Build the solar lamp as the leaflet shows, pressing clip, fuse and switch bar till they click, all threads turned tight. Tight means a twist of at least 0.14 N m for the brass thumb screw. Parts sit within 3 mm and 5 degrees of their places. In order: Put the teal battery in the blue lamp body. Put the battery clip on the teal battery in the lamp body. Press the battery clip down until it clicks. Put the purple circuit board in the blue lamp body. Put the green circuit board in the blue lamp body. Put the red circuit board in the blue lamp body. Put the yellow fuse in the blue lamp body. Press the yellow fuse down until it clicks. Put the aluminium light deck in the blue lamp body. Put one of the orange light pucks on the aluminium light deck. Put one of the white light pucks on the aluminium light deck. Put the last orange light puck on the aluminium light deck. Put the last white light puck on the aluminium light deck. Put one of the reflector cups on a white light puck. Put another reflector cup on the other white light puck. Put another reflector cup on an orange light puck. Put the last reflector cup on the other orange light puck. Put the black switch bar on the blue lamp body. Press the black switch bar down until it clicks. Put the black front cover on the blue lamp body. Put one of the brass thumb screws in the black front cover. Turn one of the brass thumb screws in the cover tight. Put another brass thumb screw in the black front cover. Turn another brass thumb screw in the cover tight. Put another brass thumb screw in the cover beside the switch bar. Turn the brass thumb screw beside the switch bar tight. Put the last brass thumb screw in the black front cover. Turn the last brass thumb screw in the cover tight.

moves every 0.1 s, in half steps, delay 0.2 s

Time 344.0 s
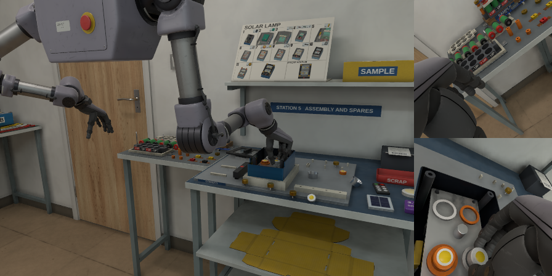C514 R563591525498600501585501552018t515531624i522564625m505562625r488543556l472540550e493547448 L387569571500600500451500413096t515512623i526395624m505394625r484394622l460398603e311500503

R498500499
Rt501513497i500496500m500497500
hold
hold
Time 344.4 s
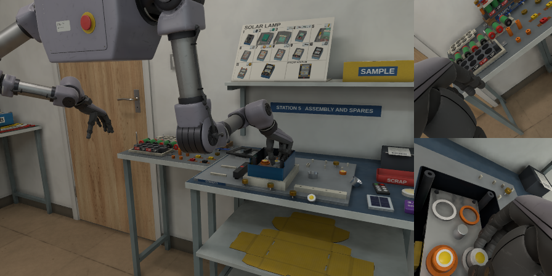C514 R563591525499600501585501552018t514530624i522563625m505562625r488543556l472540550e493547448 L387569571500600500451500413096t515512623i526395624m505394625r484394622l460398603e311500503

hold
hold
R497496501
R497492501
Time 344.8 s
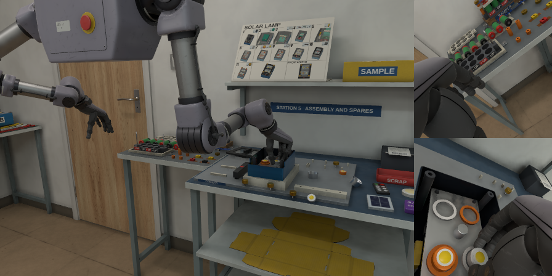C514 R563591525498600501585501552018t514530625i522564625m505562625r488543556l472540550e493547448 L387569571500600500451500413096t515512623i526395624m505394625r484394622l460398603e311500503

R500494500t502512496i500494498m500494497
hold
hold
hold
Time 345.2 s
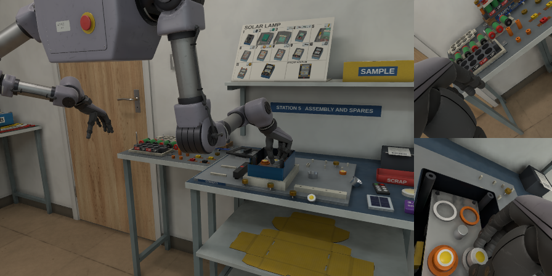C514 R563590525498600500585501552017t514531624i522564625m505562626r488543556l472540550e493547448 L387569571500600500451500413096t515512623i526395624m505394625r484394622l460398603e311500504

R500500500502500501500
R500502500503500504500
R500502500503500504500
R499502502
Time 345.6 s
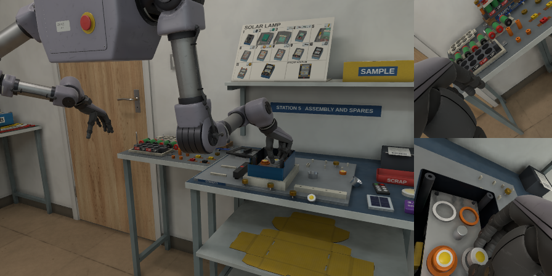C514 R563590525497600501585502552017t515531624i522564625m505562625r488543556l472540550e493547448 L387569571500600500451500413096t515512623i526395624m505394625r484394622l460398603e311500504

R499502502
R500504500
R500508500
R500510500
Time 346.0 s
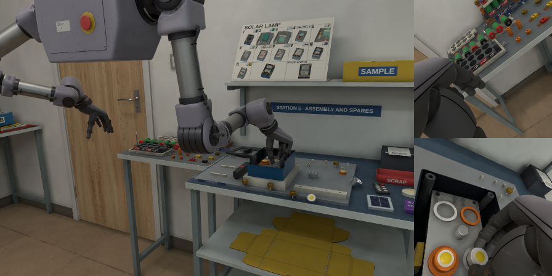C514 R563591525496600502585502552017t515531624i522564625m505562625r488543556l472540550e494547447 L387569571500600500451500413096t515512623i526395624m505394625r484394622l460398603e311500504

R500510500t502512497m500496499
R498500499
hold
hold
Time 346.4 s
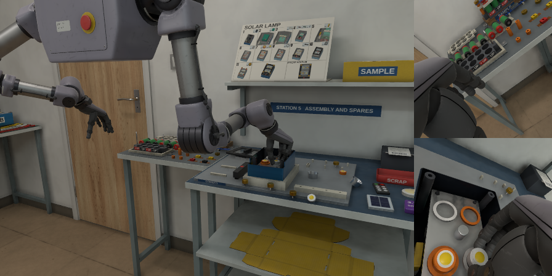C514 R563591525497600502585502552018t515530624i522564625m505562625r488543556l472540550e493547448 L387569571500600500451500413096t515512623i526395624m505394625r484394622l460398603e311500503

hold
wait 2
R500496500
R500492500
R500492500
